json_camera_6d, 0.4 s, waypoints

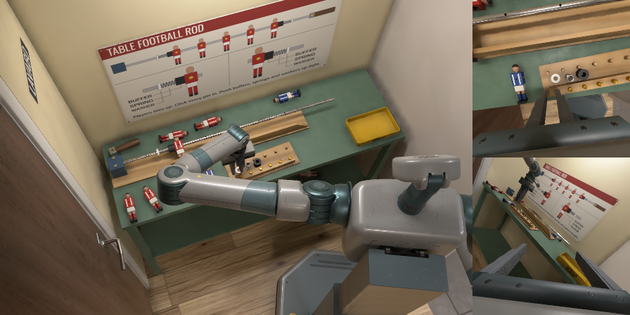R 607 92 1840, -73 -54 42, 55 -83 -11, 128. L 3 50 1902, 0 47 88, 94 -29 15, 22. Base. Camera 1791, -1 -46 -89
{"right": {"position": [0.607, 0.092, 1.840], "rotation": [-0.411, -0.152, -0.899, 0.547, -0.830, -0.110], "gripper": 0.128}, "left": {"position": [0.003, 0.050, 1.902], "rotation": [-0.332, -0.834, 0.441, 0.943, -0.295, 0.152], "gripper": 0.022}, "base": [0.000, 0.000, 0.000]}

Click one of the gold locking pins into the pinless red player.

{"right": {"position": [0.606, 0.092, 1.840], "rotation": [-0.410, -0.152, -0.899, 0.547, -0.830, -0.109], "gripper": 0.128}, "left": {"position": [0.019, 0.064, 1.916], "rotation": [-0.332, -0.833, 0.443, 0.943, -0.299, 0.146], "gripper": 0.022}, "base": [0.000, 0.000, 0.000]}
